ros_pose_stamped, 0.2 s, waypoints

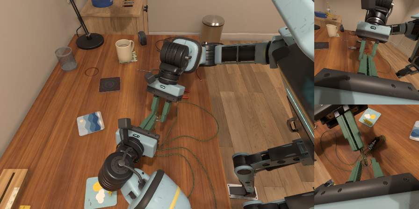R 562 -64 136, 22 49 -84, 85 -51 -7, 30. L 581 -23 172, -34 -91 -23, -94 35 0, 3. Camera 548 349 667, 3 -66 -75, -100 -4 -1
right_pose: {position: {x: 0.5616, y: -0.0637, z: 0.1358}, orientation: {x: -0.840, y: -0.464, z: -0.226, w: 0.168}}
right_gripper: {position: 0.0297}
left_pose: {position: {x: 0.5806, y: -0.0228, z: 0.1722}, orientation: {x: 0.446, y: -0.644, z: 0.353, w: 0.512}}
left_gripper: {position: 0.0025}

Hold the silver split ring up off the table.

right_pose: {position: {x: 0.5608, y: -0.0675, z: 0.1194}, orientation: {x: -0.855, y: -0.472, z: -0.166, w: 0.141}}
right_gripper: {position: 0.0271}
left_pose: {position: {x: 0.5808, y: -0.0227, z: 0.1446}, orientation: {x: 0.451, y: -0.654, z: 0.343, w: 0.501}}
left_gripper: {position: 0.0049}
